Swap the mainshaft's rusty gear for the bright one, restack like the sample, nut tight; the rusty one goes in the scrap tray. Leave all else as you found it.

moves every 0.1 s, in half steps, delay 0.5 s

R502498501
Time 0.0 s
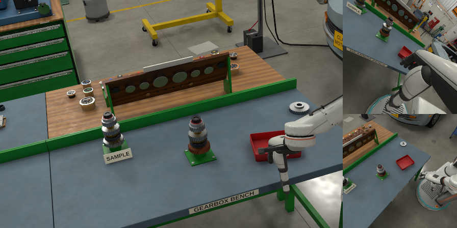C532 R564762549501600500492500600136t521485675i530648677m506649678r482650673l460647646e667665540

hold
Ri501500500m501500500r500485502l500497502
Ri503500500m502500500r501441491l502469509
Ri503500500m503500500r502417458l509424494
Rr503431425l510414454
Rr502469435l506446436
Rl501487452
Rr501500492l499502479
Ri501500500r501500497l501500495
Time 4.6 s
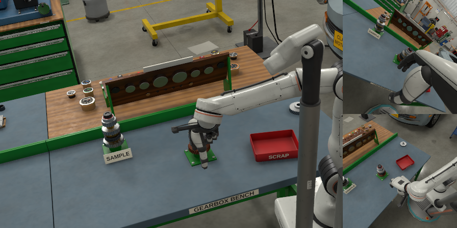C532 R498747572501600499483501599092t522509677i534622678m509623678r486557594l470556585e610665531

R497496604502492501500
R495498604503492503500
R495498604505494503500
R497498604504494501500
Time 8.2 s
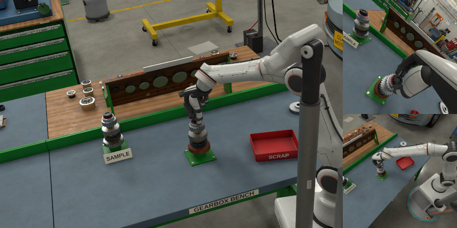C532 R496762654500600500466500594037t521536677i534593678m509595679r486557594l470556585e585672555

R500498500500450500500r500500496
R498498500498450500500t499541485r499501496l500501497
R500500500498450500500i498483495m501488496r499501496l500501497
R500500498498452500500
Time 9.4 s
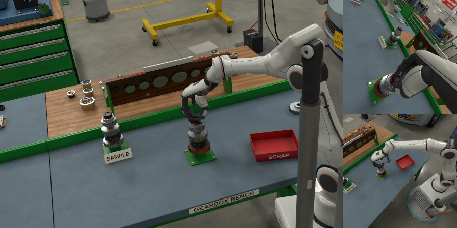C532 R496762653501600501414500551029t526540676i533591677m508589676r486558581l469558573e588673561

R500500500497506495500t501500500i499500500m500499500r501499500
R497502503496508491500t500499500i500501500m500501500
R490504509495510489500t500499500i500502500m500501500r500499500
R485504516496510491500t500500499i500504500m500503500
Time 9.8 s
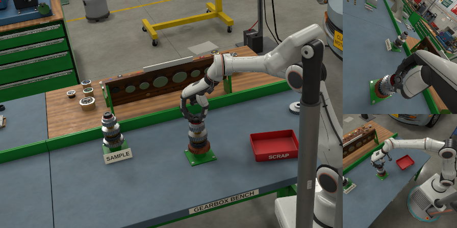C532 R496762653500600500410500543029t521540676i533590677m509590677r486560580l469559572e587673562

R487504522t500502499i500505501m500504501
R488502526500502498500t500499499i500510501m500512502r500499505l501498505
R488500526t500498499i501516501m500515501l500498505
R483500525t500495499i501519501m500518501r500496506l501497505
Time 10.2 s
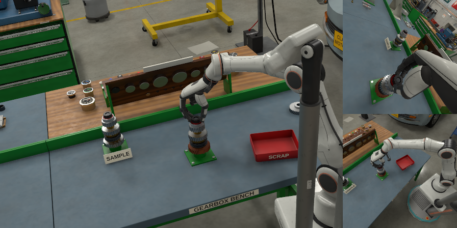C532 R495762653502600499411502545032t521537677i533590677m509591677r486560580l469559572e586674563

R480498521t501493499i500519501m500518501r500499507l501499506
R478498518t502493499i500515500m500515500
R475498514t503497499i500508500r499501505l500500505
R474498511
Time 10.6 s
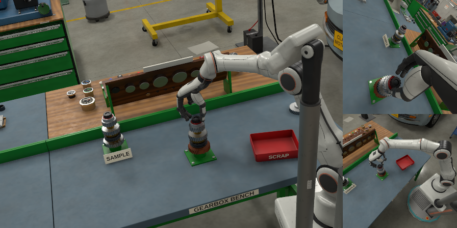C532 R493763657508600495414509550051t521523677i533595677m509595677r486559581l469558573e582677567

R471498507t505504500r500500502l500500502
R471496499t508506501
R473496490t510507501r500500501
R477496483t513507501
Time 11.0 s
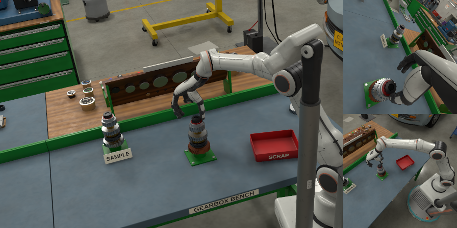C532 R489763662508600495414509550091t519506676i533620678m509618678r486557590l470556581e578681572

R482498478t516507502
R486498475t519504502
R491500471t520499502
R494504468t522493501
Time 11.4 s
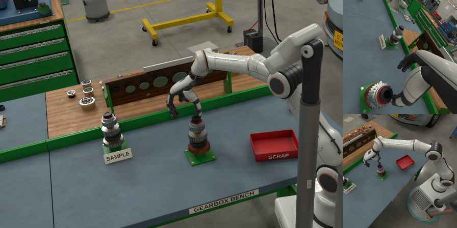C532 R484763665508600496413509549095t513506675i534622678m509622678r486557593l469556584e575685575

R501506471t516486500
R509502479t506484500
R513500485t501487500
R515498486t499489500
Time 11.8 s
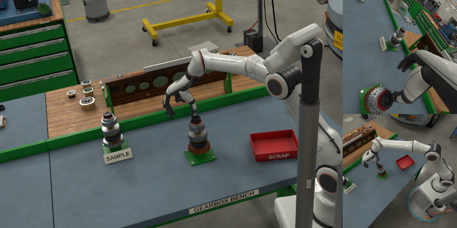C532 R481762664508600497413509548082t512519676i534622678m509622678r486557594l469556584e574685575

R516498488t497493500
R518496491t494496500
R519498493t488503500
R518496498t490505500
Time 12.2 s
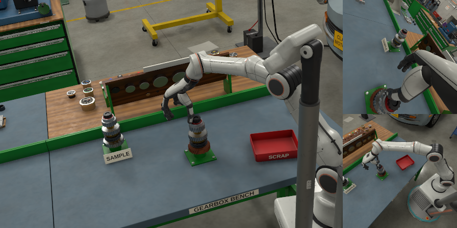C532 R480763658508600496414509550087t536515677i534622678m509622678r486557594l469556584e574683572

R519498504t489506500
R519496510t488506499
R515496513t486507499
R513496518t486508499
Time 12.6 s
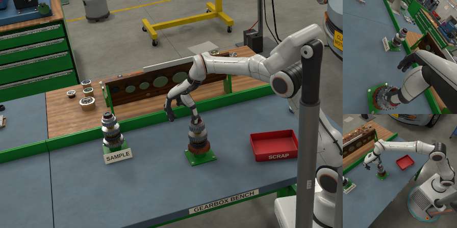C532 R483763656507600496414508550097t533504677i534622678m509622678r486557594l469556584e577680569

R509496520t488511500
R505496521t492513500
R498496519t497514500
R494496516t502513501
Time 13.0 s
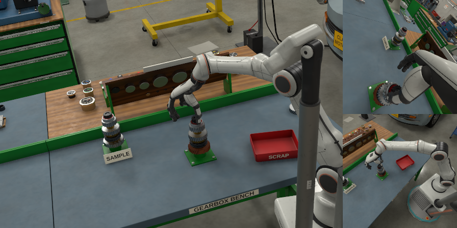C532 R486763656507600495414509551096t528505677i534622678m509622678r486557594l469556584e579679569

R491496513t505511501
R488496509t508509501
R485496506t509507501
R482496502t510505501
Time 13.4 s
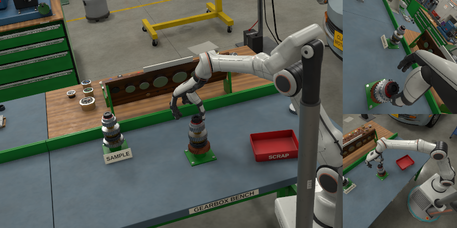C532 R489763660507600496414508551095t513506676i534622678m509622678r486557594l469556584e579680570

R481496498t512503501
R480498493t512501500
R481498490t511498500
R482498484t513497500
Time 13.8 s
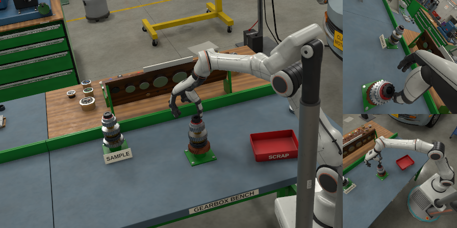C532 R487763664507600496414509550087t512514676i534622678m509622678r486557594l469556584e577682573

R485498479t514496501
R486498475t515493501
R491500471t516488501
R500500473t513483500
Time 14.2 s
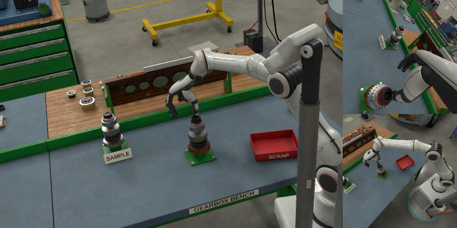C532 R484763665508600496413509549084t516517676i534622678m509622678r486557594l469556584e575685575

R506502476t507480500
R510502481t499481500
R513500485t497483499
R515498486t495488499
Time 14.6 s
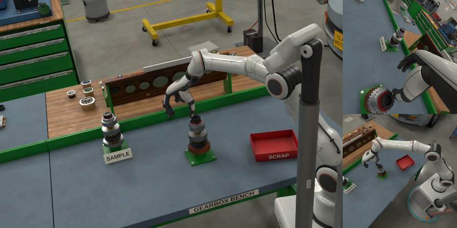C532 R480762663507600496413508549077t520524676i534622678m509622678r486557594l469556584e574685575

R516498488t493492499
R517498492t491498500
R519498495t489502500
R520496499t488505500
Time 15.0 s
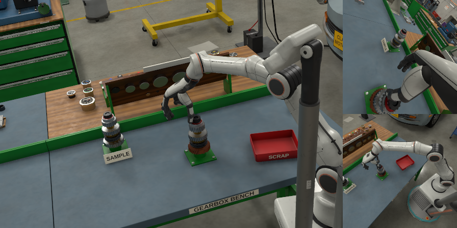C532 R480763658507600496414509550089t536512677i534622678m509622678r486557594l469556584e575683572

R519496504t488506500
R516496508t490508500
R515496511t491509500
R511496510t492511500
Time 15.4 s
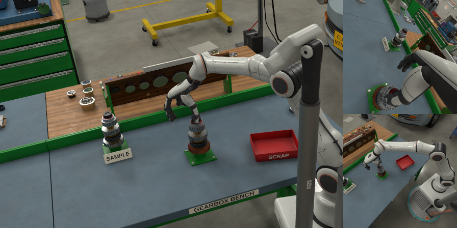C532 R483763656507600496414508550101t530500676i534622678m509622678r486557594l469556584e577680569

R504496507t494513501
Rt497514501
Rt499515501
Rt501516500
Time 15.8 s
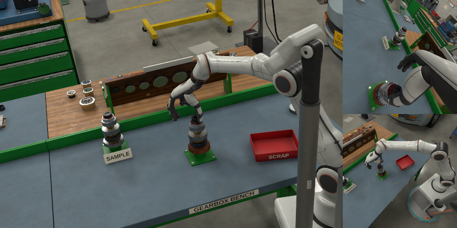C532 R486763656507600496414508551100t522502676i534622678m509622678r486557594l469556584e579679569

Rt501517500
Rt502518500
Rt503519500
R498496507t504520500
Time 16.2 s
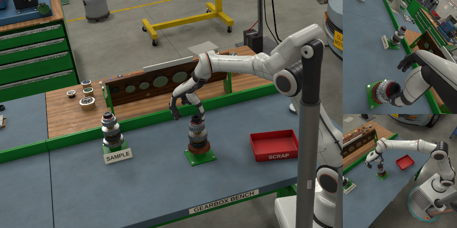C532 R488763658507600496414509550098t516503676i534622678m509622678r486557594l469556584e579679569

R499496513t504521500
R498496517t504522500
R494496518t503523500
R489498515t504523500
R484498512t507520500
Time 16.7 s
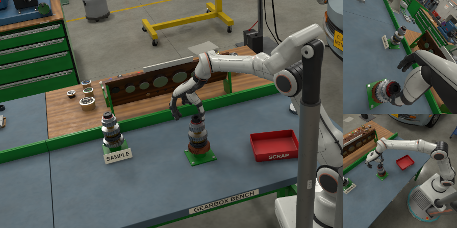C532 R488763658508600496414509550096t517505676i534622678m509622678r486557594l469556584e579679569

R481498507t510516500
R480498503t512510500
R481498498t511502500
R482498494t511496501
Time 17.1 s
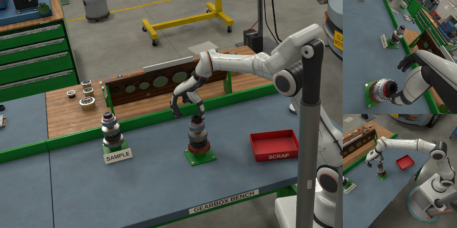C532 R489763661508600496414509550092t516509676i534622678m509622678r486557594l469556584e579681571

R484498492t509492501
R483498488t509488501
R484498483t508485501
R487498481t507482500
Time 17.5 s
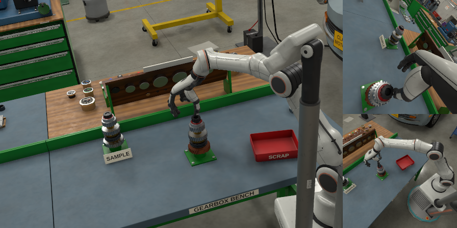C532 R486762665508600496413509549074t518527676i534622678m509622678r486557594l469556584e576683574

R493500481t505480500
R497500478t502478500
R503500477t500476500
R507500478t498475499
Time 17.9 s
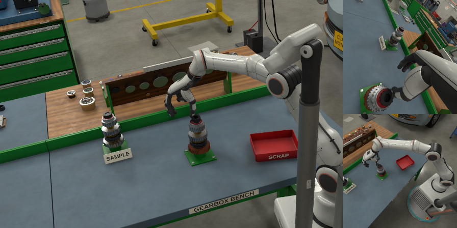C532 R482762665508600496413509549074t522527676i534622678m509622678r486557594l469556584e574685575

R512500481t494475498
R515500484t490478498
R518498487t488484498
R518496491t488493499
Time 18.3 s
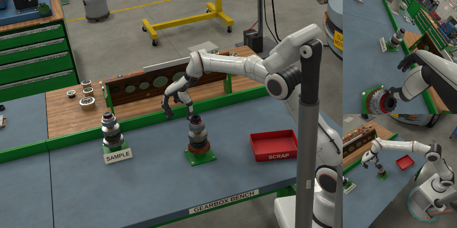C532 R479762662507600496414508550078t528523676i534622678m509622678r486557594l469556584e574685574

R519498493t488500499
R517496496t489506500
R518496500t491510500
R519498504t493511501
